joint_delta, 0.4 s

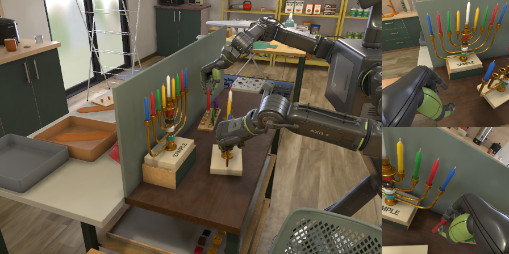R joints 105 21 -97 91 -114 82 -79, 578 -41 1096, 8 18 -98, 90 -43 0, 1, tips 15 34 124, 16 56 125, 7 45 62, -10 43 56, -22 42 51. L joints 77 76 -70 94 110 -56 13, 504 328 1071, -9 -50 -86, -99 17 0, 20, tips 15 -23 124, 15 -71 126, 7 -43 74, -10 -40 66, -22 -39 60. Torso joints 454. Base. Camera 570 1166 1542, 6 -89 -45, -100 -6 0

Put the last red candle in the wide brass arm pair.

R525405539475537506469499t502510497i502490497m500500500r500499500l500500500 L500500500500499500501499t500500500i500500499m500500500r500500500l500500500
